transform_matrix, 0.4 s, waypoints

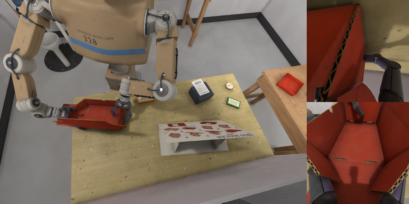R 382 -126 12, -17 87 -47, 98 19 -1, 126, tips 0 -90 136, 0 84 140. L 368 91 29, 60 -16 -78, 3 98 -18, 21, tips 0 21 127, 0 -17 126. Base. Camera 595 296 889, -40 -2 -91, -16 99 5
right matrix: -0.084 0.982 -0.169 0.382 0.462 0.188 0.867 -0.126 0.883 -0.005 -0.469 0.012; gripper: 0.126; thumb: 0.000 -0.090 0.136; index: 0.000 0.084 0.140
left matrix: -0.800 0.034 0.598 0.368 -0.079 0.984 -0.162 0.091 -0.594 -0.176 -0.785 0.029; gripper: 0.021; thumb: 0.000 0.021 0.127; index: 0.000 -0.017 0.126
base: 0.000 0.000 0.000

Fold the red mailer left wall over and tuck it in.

right matrix: -0.087 0.983 -0.162 0.382 0.458 0.184 0.870 -0.126 0.884 0.002 -0.467 0.012; thumb: 0.000 -0.082 0.141; index: 0.000 0.077 0.143
left matrix: -0.793 0.028 0.608 0.368 -0.081 0.985 -0.151 0.095 -0.603 -0.169 -0.779 0.029; gripper: 0.000; thumb: 0.000 -0.001 0.119; index: 0.000 0.005 0.118
